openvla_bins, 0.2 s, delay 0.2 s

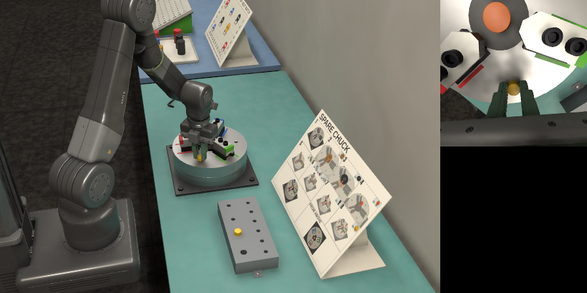R -65 29 1567, 1 81 58, 91 24 -35, 17. Base. Camera 1051, 0 -81 -59

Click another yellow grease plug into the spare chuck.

128 131 129 128 128 128 0 128 128 128
